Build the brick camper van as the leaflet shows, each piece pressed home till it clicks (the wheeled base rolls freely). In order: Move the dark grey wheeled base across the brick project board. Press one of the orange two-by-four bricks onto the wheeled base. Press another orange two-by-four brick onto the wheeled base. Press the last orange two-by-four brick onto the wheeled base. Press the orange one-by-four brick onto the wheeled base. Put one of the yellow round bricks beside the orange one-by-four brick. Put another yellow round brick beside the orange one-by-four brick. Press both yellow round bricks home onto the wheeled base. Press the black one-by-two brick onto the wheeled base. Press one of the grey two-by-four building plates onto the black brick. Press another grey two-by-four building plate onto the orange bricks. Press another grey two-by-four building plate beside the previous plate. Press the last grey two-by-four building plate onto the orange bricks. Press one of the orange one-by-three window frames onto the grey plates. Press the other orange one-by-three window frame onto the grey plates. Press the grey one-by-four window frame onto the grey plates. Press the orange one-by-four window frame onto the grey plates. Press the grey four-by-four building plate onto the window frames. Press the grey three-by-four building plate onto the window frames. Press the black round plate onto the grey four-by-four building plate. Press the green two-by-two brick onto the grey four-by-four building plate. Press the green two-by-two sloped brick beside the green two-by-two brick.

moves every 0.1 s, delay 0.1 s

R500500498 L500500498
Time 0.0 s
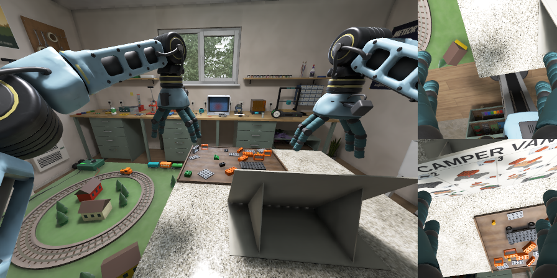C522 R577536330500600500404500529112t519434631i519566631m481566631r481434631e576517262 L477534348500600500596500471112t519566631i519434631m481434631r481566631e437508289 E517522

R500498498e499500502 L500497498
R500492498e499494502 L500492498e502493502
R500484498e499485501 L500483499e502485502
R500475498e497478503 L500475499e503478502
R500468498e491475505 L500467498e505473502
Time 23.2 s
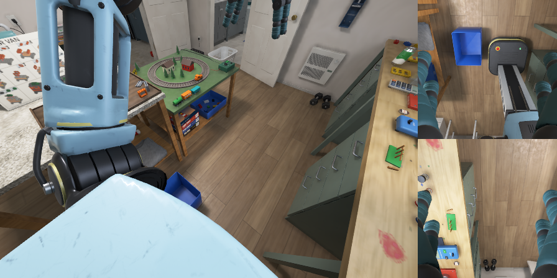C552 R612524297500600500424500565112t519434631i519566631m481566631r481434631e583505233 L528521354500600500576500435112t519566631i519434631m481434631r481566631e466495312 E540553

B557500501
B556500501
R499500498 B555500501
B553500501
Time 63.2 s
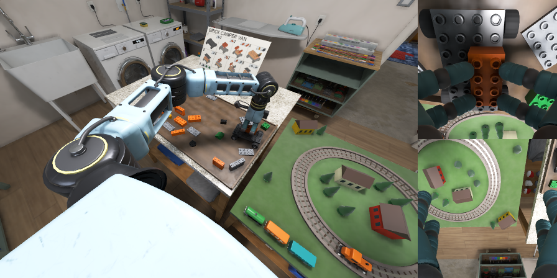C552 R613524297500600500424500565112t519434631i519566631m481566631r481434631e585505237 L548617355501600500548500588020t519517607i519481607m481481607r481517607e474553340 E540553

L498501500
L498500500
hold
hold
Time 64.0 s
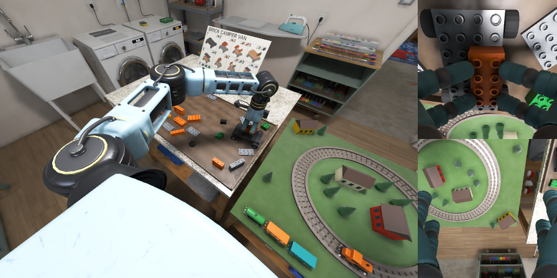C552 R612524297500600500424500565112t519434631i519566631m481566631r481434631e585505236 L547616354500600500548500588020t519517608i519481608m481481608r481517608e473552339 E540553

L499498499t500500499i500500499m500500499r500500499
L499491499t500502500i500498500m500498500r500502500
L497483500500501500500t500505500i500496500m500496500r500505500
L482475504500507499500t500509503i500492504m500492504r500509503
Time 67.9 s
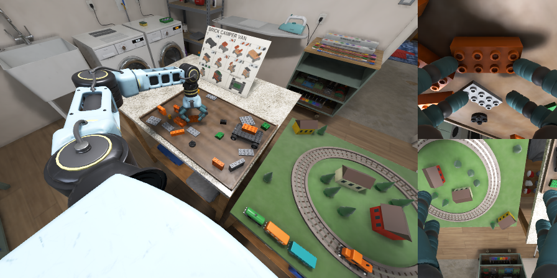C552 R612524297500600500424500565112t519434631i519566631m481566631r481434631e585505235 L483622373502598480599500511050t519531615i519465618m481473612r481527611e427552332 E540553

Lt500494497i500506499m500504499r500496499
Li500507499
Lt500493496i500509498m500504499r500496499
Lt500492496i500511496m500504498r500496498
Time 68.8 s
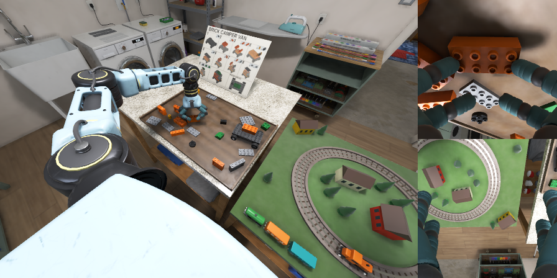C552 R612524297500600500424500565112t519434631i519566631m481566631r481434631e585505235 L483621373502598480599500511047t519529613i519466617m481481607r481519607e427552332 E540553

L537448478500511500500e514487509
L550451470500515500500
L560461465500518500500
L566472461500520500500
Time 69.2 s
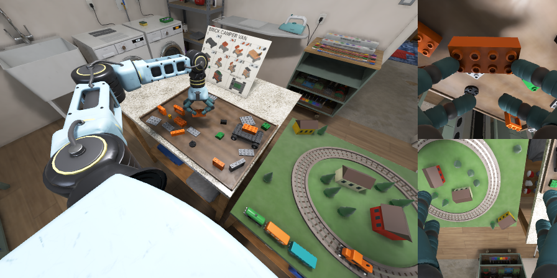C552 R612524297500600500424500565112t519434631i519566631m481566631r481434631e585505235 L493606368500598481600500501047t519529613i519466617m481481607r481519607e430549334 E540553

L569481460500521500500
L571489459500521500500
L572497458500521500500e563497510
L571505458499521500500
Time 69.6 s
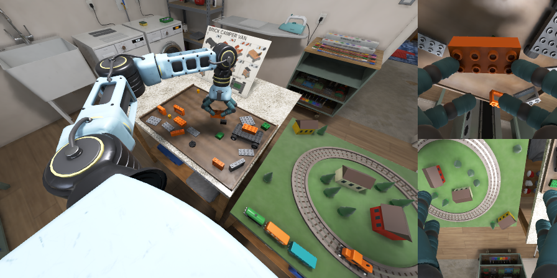C552 R612524297500600500424500565112t519434631i519566631m481566631r481434631e585505235 L514599356495598481598500478047t519529613i519466617m481481607r481519607e445547338 E540553

L565515461499520500500
L555526467500517499500
L539532476500512499500
L521531486
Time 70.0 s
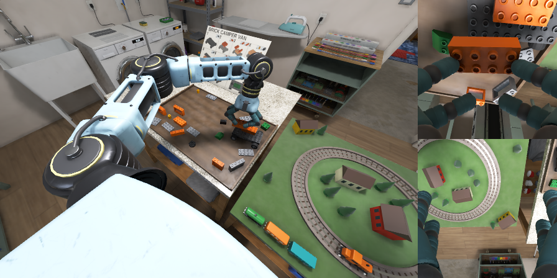C552 R612524297500600500424500565112t519434631i519566631m481566631r481434631e585505235 L535603344490598482590501457047t519529613i519466617m481481607r481519607e465548340 E540553

L508523494
hold
hold
hold
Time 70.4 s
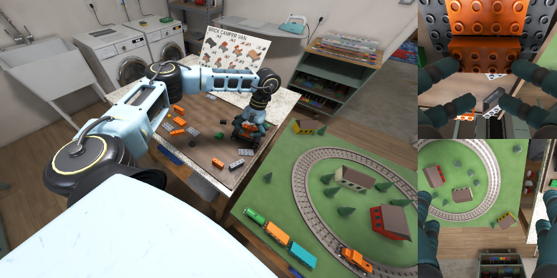C552 R612524297500600500424500565112t519434631i519566631m481566631r481434631e585505235 L541611341490598482588501452047t519529613i519466617m481481607r481519607e470551339 E540553

hold
hold
L501501499502500501500t500493497i500514494m500500501r500500501
L502503500503500502500
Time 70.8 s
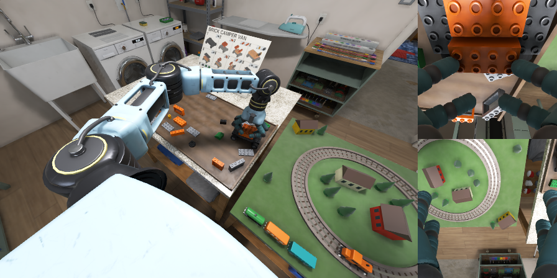C552 R612524297500600500424500565112t519434631i519566631m481566631r481434631e585505235 L541611341490598483588500452047t519529613i519466617m481481607r481519607e470551339 E540553

L503503500
L502503500
hold
L500501500
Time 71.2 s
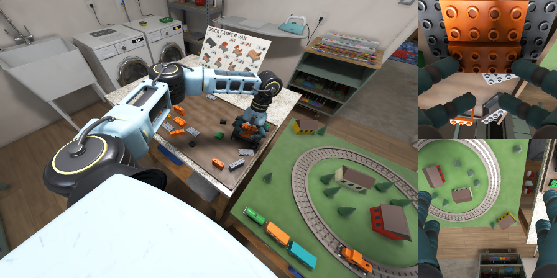C552 R612524297500600500424500565112t519434631i519566631m481566631r481434631e585505235 L541612341488598485588503452047t519529613i519466617m481481608r481519608e472551339 E540553

L500502500
L500503499
L500506499
L500510500
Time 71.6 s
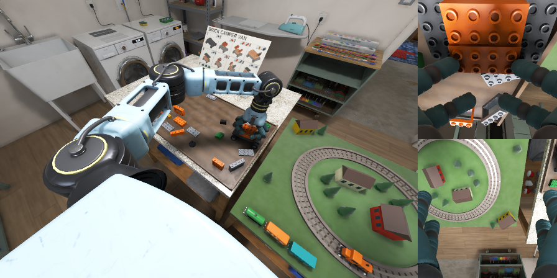C552 R612524297500600500424500565112t519434631i519566631m481566631r481434631e585505235 L542613341489598485588503452047t519529613i519466617m481481608r481519608e472552339 E540553

L500515501
L500518502499500501500
L500517502
L499515502
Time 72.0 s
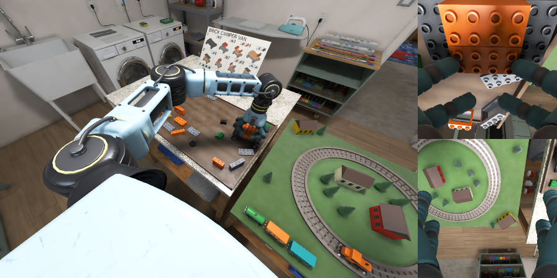C552 R612524297500600500424500565112t519434631i519566631m481566631r481434631e585505237 L543614343489598486588504452047t519529613i519466616m481481608r481519608e474553340 E540553

L498509502
L498503501
L498501501
L498501500
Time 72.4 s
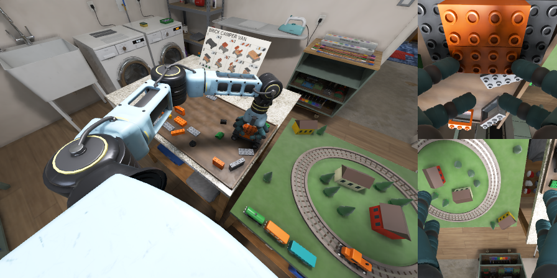C552 R613524298500600500424500565112t519434631i519566631m481566631r481434631e585505237 L543614342488598486588504452047t519529613i519466617m481481608r481519608e474552339 E540553

hold
hold
hold
hold
Lt500496498i500507498
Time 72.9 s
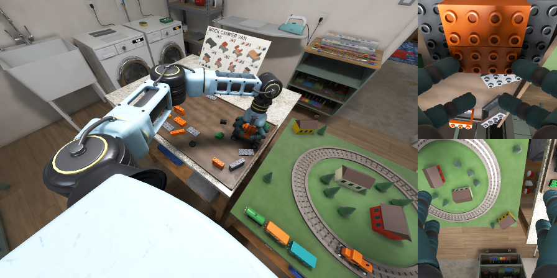C552 R612524297500600500424500565112t519434631i519566631m481566631r481434631e585505236 L542614342488598485588504452047t519529613i519466617m481481608r481519608e473552339 E540553

L499498500t500500499i500499500
L499491499t500504503i500496503m500498500r500502500
L497482500t500508505i500494506m500496500r500504500
L482471505500502499500t500509507i500492510m500490505r500510506
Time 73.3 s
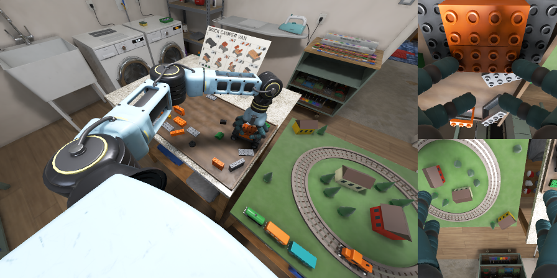C552 R612524297500600500424500565112t519434631i519566631m481566631r481434631e585505235 L542613342488598485588504452050t519531615i519465618m481480608r481520608e473552338 E540553

L464465510500503500500t500502502i500497503m500486509r500514509
L444470517500504500500i500504496
L432479521499505500500i500506493
L425489525499506500500
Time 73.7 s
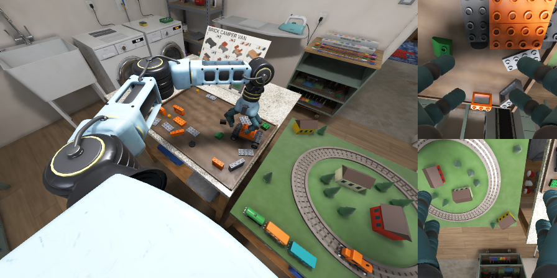C552 R612524297500600500424500565112t519434631i519566631m481566631r481434631e585505235 L530603345488598486586503449057t519535618i519462621m481468616r481532616e463548340 E540553

L422495525499507500500
L422500525499507500500r500501501
L421503525499506500500
L421506525499506500500
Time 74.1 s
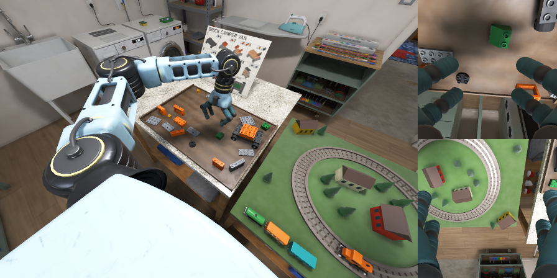C552 R612524297500600500424500565112t519434631i519566631m481566631r481434631e585505235 L506602354488598486582501443053t519535618i519465617m481466617r481534617e442548338 E540553

L421509525499506500500
L422513524499506500500
L424518524499506501500
L431523522500506501500
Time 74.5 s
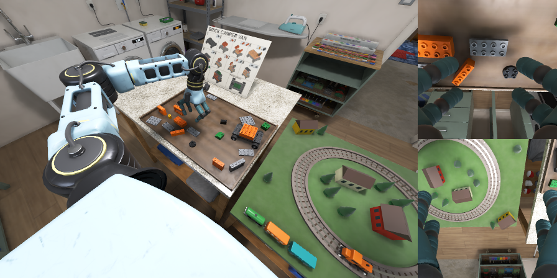C552 R612524297500600500424500565112t519434631i519566631m481566631r481434631e585505235 L481605362489598485579500438053t519535618i519465617m481466617r481535618e425549331 E540553

L440526518500505501500
L457525513
L474522507500502500500
L487514503
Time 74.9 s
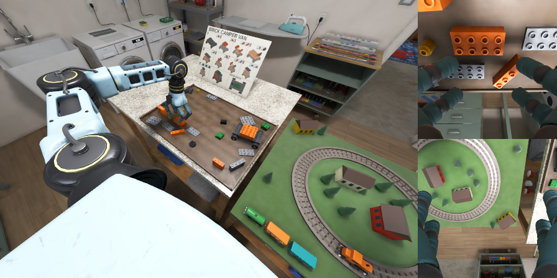C552 R612524297500600500424500565112t519434631i519566631m481566631r481434631e585505235 L464613368488598485576499435053t519535618i519465617m481466617r481535618e416549324 E540553

L495507500
hold
hold
hold
hold
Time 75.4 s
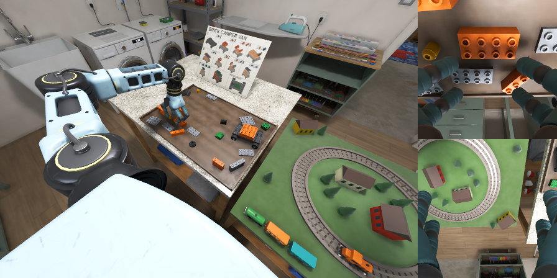C552 R612524297500600500424500565112t519434631i519566631m481566631r481434631e585505235 L461616369487598485575499434053t519535618i519465617m481466617r481535618e415549324 E540553

hold
hold
L501499498
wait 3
L501505498
L501511498
L501516498
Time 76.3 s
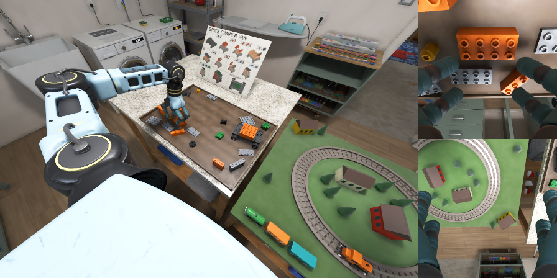C552 R612524297500600500424500565112t519434631i519566631m481566631r481434631e585505235 L462617369487598485575499434053t519535618i519465617m481466617r481535618e415550324 E540553

L500516499
L500512499501499501500
hold
hold
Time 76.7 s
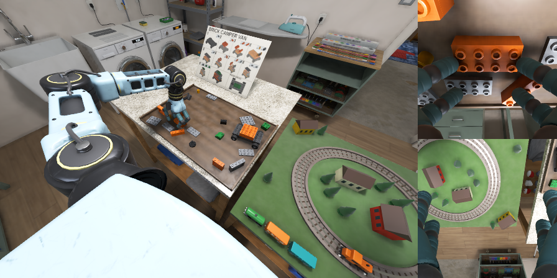C552 R612524297500600500424500565112t519434631i519566631m481566631r481434631e585505235 L462621369487598485575500434053t519535618i519465617m481466617r481535618e416550324 E540553

L500501498500500500500
hold
Lt500501500
Li500507495m500506495r500493495
hold
Li500506495m500506495r500494495
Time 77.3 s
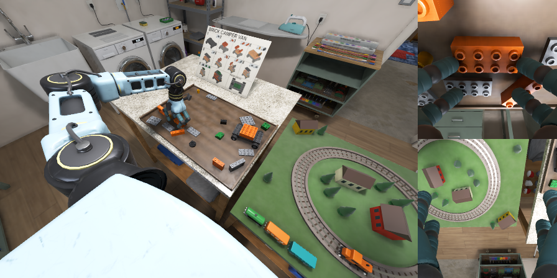C552 R612524297500600500424500565112t519434631i519566631m481566631r481434631e585505235 L462622369487598485576500434052t519535617i519466617m481467616r481534617e416550324 E540553

Li500500501m500504496r500496496
Li500499500
Lm500502498r500498497
Lt500497500i500504499m500502500r500498500
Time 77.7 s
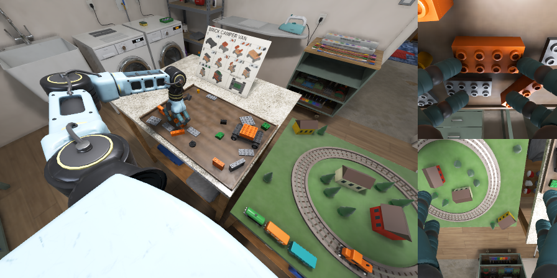C552 R612524297500600500424500565112t519434631i519566631m481566631r481434631e585505235 L462622369487598485576500434050t519535618i519469615m481474611r481527611e416550324 E540553

Lt500495499i500507498m500504500r500496500
hold
Lt500494498i500509496m500504499r500496499
Lt500491495i500511494m500504497r500496497
Lt500490494i500512493m500504496r500496496
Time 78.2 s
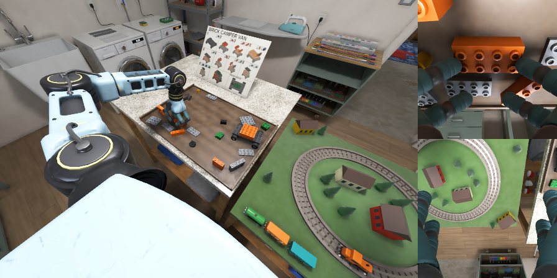C552 R612524297500600500424500565112t519434631i519566631m481566631r481434631e585505235 L462622369487598485575500434048t519533617i519469615m481477610r481523611e416550324 E540553

L500495498
L501487498
L507470497500503500500
L517451495500507500500
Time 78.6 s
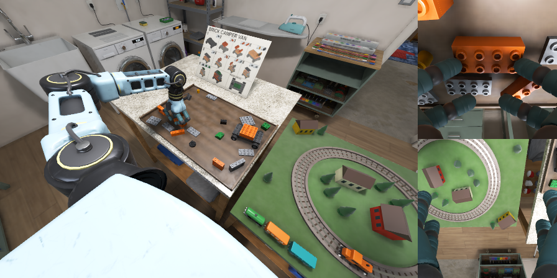C552 R612524297500600500424500565112t519434631i519566631m481566631r481434631e585505235 L462621369487598485575500434047t519532615i519469615m481481607r481519607e415550324 E540553

L530440491500513500500
Re499502502 L544439487500519500500i500513492e522490516
L556445484500524501500
L564454482500527501500
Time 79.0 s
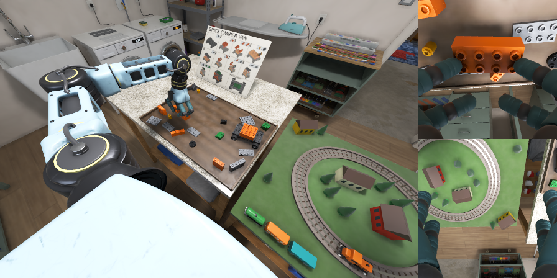C552 R613524297500600500424500565112t519434631i519566631m481566631r481434631e585505235 L470605367486598487567500426047t519532615i519469615m481481606r481519607e418548326 E540553

L570464480500529501500
L573473479500531500500
L575480478500532500500
L576487478500533500500
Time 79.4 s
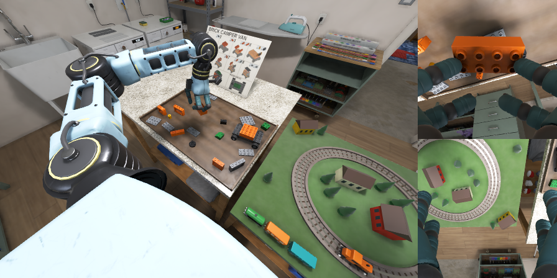C552 R612524297500600500424500565112t519434631i519566631m481566631r481434631e585505235 L491592362481598492541501409047t519532615i519469615m481481606r481519607e432545334 E540553

L577493478500533500500e567492514
L577498478500533499500e569493509
L577504478500532499500e568494503
L576510478500532499500e568498498
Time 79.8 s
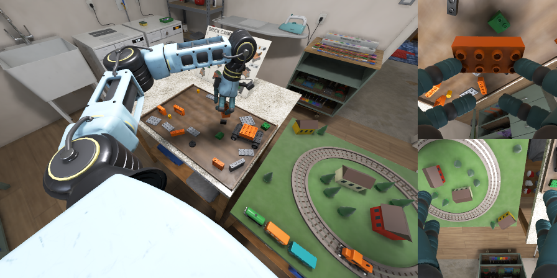C552 R612524297500600500424500565112t519434631i519566631m481566631r481434631e585505235 L515588355479598499506500400047t519532615i519469615m481481606r481519607e452542339 E540553

L574518478500532499500e568503493
L572527479500531499500
L562538482500527499500
L547547487500520499500
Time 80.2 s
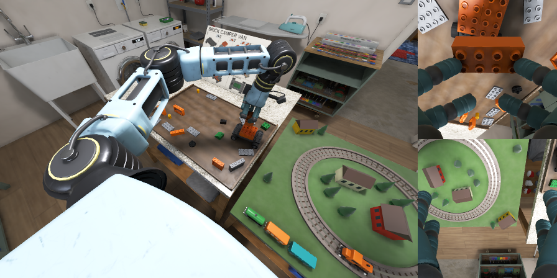C552 R612523297500600500424500565112t519434631i519566631m481566631r481434631e584505235 L539593349480598506470499404047t519532615i519469615m481481606r481519607e474542338 E540553

L530548491501513499500
L514541495
L505528498
L500516500
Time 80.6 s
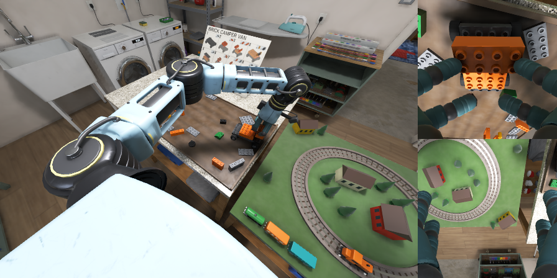C552 R612523297500600500424500565112t519434631i519566631m481566631r481434631e584505235 L552607345481598509454499411047t519532615i519469615m481481606r481519607e486548334 E540553

hold
hold
hold
hold
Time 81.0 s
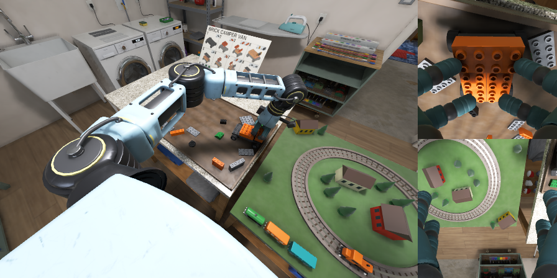C552 R612523297500600500424500565112t519434631i519566631m481566631r481434631e584505235 L553611346482598510453500412047t519532615i519469615m481481606r481519607e486550334 E540553

hold
hold
L498499499
hold
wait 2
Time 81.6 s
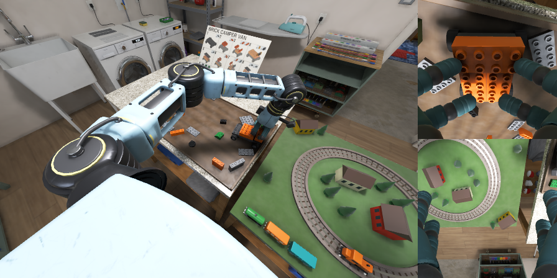C552 R612523297500600500424500565112t519434631i519566631m481566631r481434631e584505235 L552611346482598510453500412047t519532615i519469615m481481606r481519607e486550334 E540553

L497500501
L496501502
L496502502501501500500
hold
L498501500
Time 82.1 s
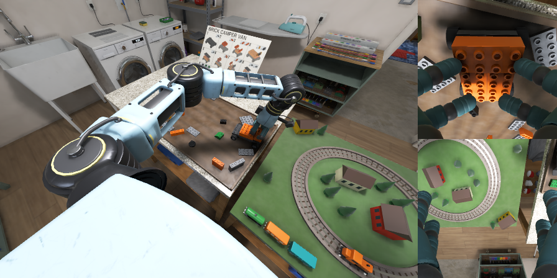C552 R612523297500600500424500565112t519434631i519566631m481566631r481434631e584505235 L551612346482598510453500412047t519532615i519469615m481481606r481519607e485550335 E540553

L499501499500500500500
L499502499
L500503499
L500507500
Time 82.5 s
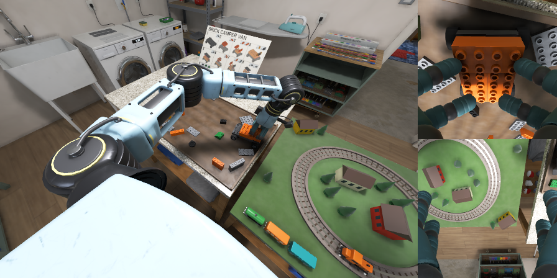C552 R612523297500600500424500565112t519434631i519566631m481566631r481434631e584505235 L551612346482598511452501412047t519532615i519469615m481481606r481519607e485550335 E540553

L500510501
L500515502
L500518502
L500517503
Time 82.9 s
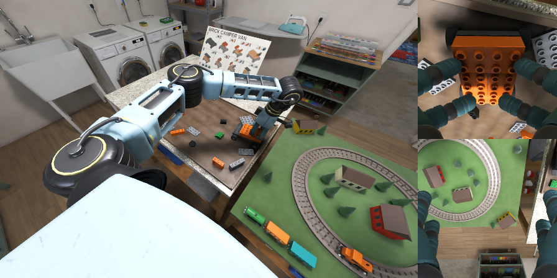C552 R612523297500600500424500565112t519434631i519566631m481566631r481434631e585505236 L552613347483598510452501412047t519532615i519469615m481481606r481519607e486551335 E540553

L499515503
L498509502
L497503501
L497501501
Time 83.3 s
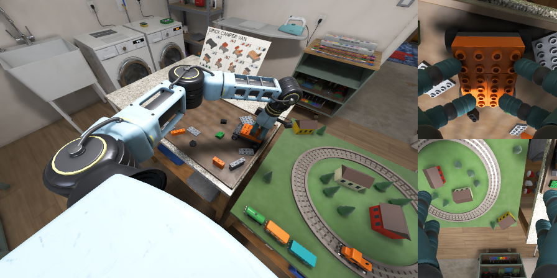C552 R613524298500600500424500565112t519434631i519566631m481566631r481434631e585506238 L553614348484598510452501412047t519532615i519469615m481481606r481519607e486552336 E540553

hold
hold
hold
hold
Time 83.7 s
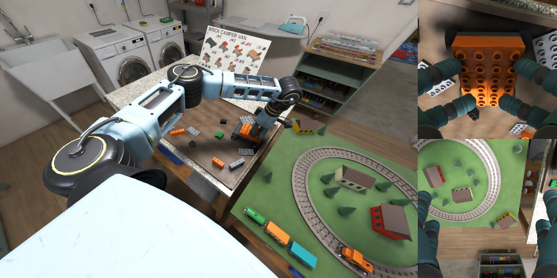C552 R612523297500600500424500565112t519434631i519566631m481566631r481434631e584505236 L552613347483598510452500412047t519532615i519469615m481481606r481519607e485551335 E540553

hold
L499500500t500495498i500507497
L499498500t500499500i500499500
L499491500t500504503i500496503m500498500r500502500
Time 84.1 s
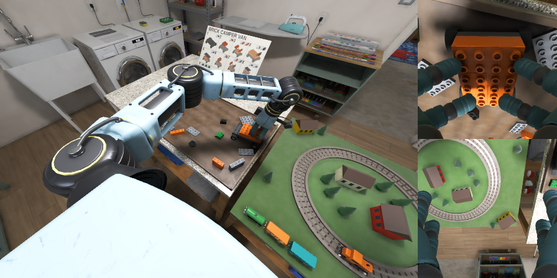C552 R612523297500600500424500565112t519434631i519566631m481566631r481434631e584505236 L551613347482598510452500412047t519532615i519469615m481481606r481519607e485551335 E540553

L500483500t500507506i500493506m500496501r500504501
L500476499t500508508m500490507r500510507
L499474498t500502501i500499500m500487510r500513510
L499480498t500497497m500488509r500512509
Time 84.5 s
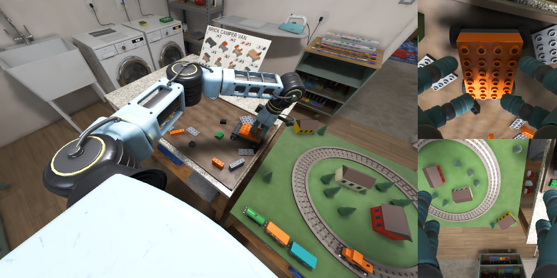C552 R612523297500600500424500565112t519434631i519566631m481566631r481434631e584505235 L551609347482598510452501412059t519538621i519463619m481478608r481523608e485549335 E540553

hold
Li500501499
Lt500499499m500498501
hold
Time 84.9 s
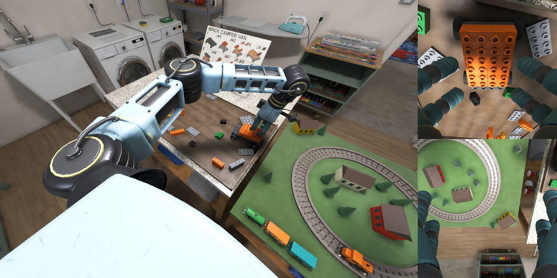C552 R612523297500600500424500565112t519434631i519566631m481566631r481434631e584505235 L551605347482598510452501412054t519535618i519465617m481466617r481534617e485547335 E540553

hold
L491497500500498500500t500489492i500511492m500511492r500489492
L481494500501496501500
L460493502501491502500t500490493i500510493m500510493r500490493
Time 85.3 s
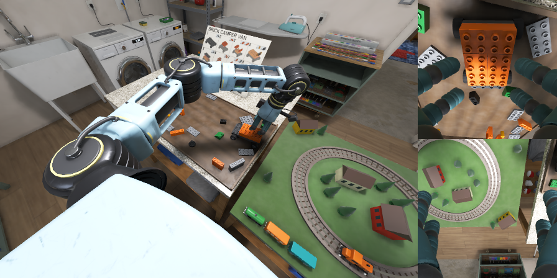C552 R612523297500600500424500565112t519434631i519566631m481566631r481434631e584505235 L550604347482598510453501412044t519529614i519470615m481470614r481530614e484547335 E540553

L440494504501486503500t500492497i500508497m500508497r500492497
L426496505501483504500t500499500i500501500m500500499r500500499
L419499505501481505500t500497498i500505497m500505497r500496497
L418501505501481506500t500496499i500505499m500505499r500495499
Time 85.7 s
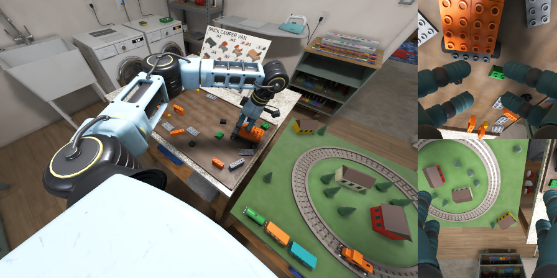C552 R612523297500600500424500565112t519434631i519566631m481566631r481434631e584505235 L532602348478597509466501406028t519522610i519478610m481478610r481522610e470546339 E540553

L418503504500480506500t500497499i500503498m500503499r500496499
L418505504500480506500t500497499i500504498m500504499r500495499
L417506504500480506500t500499500i500501500m500501500r500499500
L417508505499481506500t500498499i500503499m500503499r500497499
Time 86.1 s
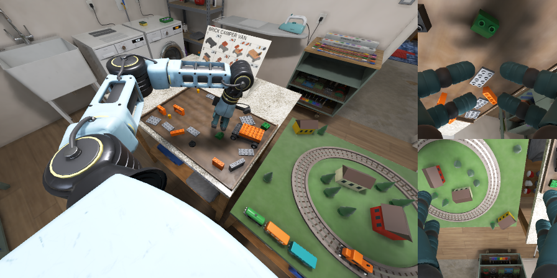C552 R612523297500600500424500565112t519434631i519566631m481566631r481434631e584505235 L506604350472596505487501401020t519518608i519482608m481482608r481517608e448547339 E540553

L418509505499481506500t500500501i500500501m500500501r500499500
L418512504499481506500t500498499i500503499m500503499r500497499
L420515504499481506500t500500501i500500501m500500501r500501501
L426519504499482505500
